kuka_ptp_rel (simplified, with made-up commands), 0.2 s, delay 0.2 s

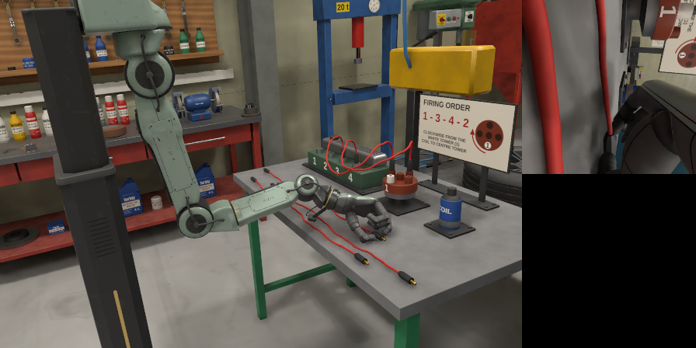R joints 14 2 99 -44 -48 -15, 595 -274 6, 3 -82 -57, 99 -3 10, 16, tips 20 32 128, 23 81 130, 8 53 89, -13 48 80. Torso joints 602. Base. Camera -150 -1023 575, 42 85 -32, 88 -47 -8

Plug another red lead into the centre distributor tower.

PTP_REL {A1 -0.02, A2 -0.02, A3 0.05, A4 -0.02, A5 -0.02, A6 0.01}
GRIP(8.1)
SET_index({index_x 0.3, index_y -2.0, index_z 0.1})
